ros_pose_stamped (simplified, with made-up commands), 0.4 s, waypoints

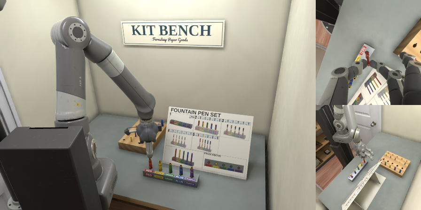R 346 -204 134, 7 1 -100, 98 19 7, 3, tips 0 -14 175, 30 95 176, 0 12 178, -30 94 176. Base. Camera -603 -365 875, 89 10 -45, 8 -100 -6
pose: {position: {x: 0.3456, y: -0.2044, z: 0.1342}, orientation: {x: 0.636, y: 0.771, z: 0.027, w: 0.022}}
gripper: {position: 0.0032}
thumb: {thumb_x: 0.0000, thumb_y: -0.0142, thumb_z: 0.1752}
index: {index_x: 0.0303, index_y: 0.0950, index_z: 0.1760}
middle: {middle_x: 0.0000, middle_y: 0.0123, middle_z: 0.1775}
ring: {ring_x: -0.0303, ring_y: 0.0940, ring_z: 0.1760}
base: {forward: 0.0000, left: 0.0000, turn_left: 0.000}

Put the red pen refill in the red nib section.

pose: {position: {x: 0.3461, y: -0.2045, z: 0.1457}, orientation: {x: 0.636, y: 0.771, z: 0.027, w: 0.022}}
gripper: {position: 0.0165}
thumb: {thumb_x: 0.0000, thumb_y: -0.0225, thumb_z: 0.1753}
index: {index_x: 0.0303, index_y: 0.1018, index_z: 0.1726}
middle: {middle_x: 0.0000, middle_y: 0.0198, middle_z: 0.1777}
ring: {ring_x: -0.0303, ring_y: 0.1010, ring_z: 0.1725}
